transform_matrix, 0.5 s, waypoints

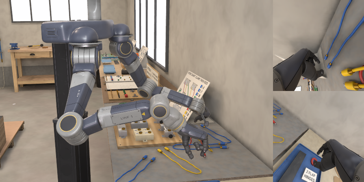R 529 -279 1043, 13 6 -99, 90 42 14, 13, tips 15 27 125, 15 66 125, 6 44 74, -10 40 66, -21 39 60. L 476 466 907, -44 56 -70, -73 -68 -8, 13, tips 15 -27 124, 15 -66 125, 6 -44 74, -10 -40 66, -21 -39 60. Base. Camera 599 -1279 1524, -27 93 -25, 96 28 -1
right matrix: -0.425 0.896 0.127 0.529 0.905 0.421 0.060 -0.279 0.001 0.141 -0.990 1.043; gripper: 0.013; thumb: 0.015 0.027 0.125; index: 0.015 0.066 0.125; middle: 0.006 0.044 0.074; ring: -0.010 0.040 0.066; little: -0.021 0.039 0.060
left matrix: 0.521 -0.731 -0.440 0.476 -0.480 -0.678 0.557 0.466 -0.705 -0.079 -0.705 0.907; gripper: 0.013; thumb: 0.015 -0.027 0.124; index: 0.015 -0.066 0.125; middle: 0.006 -0.044 0.074; ring: -0.010 -0.040 0.066; little: -0.021 -0.039 0.060
base: 0.000 0.000 0.000

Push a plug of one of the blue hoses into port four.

right matrix: -0.425 0.896 0.127 0.529 0.905 0.421 0.060 -0.279 0.001 0.140 -0.990 1.043; gripper: 0.014; thumb: 0.014 0.027 0.125; index: 0.015 0.067 0.125
left matrix: 0.521 -0.731 -0.440 0.477 -0.481 -0.678 0.556 0.466 -0.705 -0.078 -0.705 0.875; gripper: 0.012; thumb: 0.015 -0.029 0.124; index: 0.015 -0.064 0.125; little: -0.021 -0.039 0.059
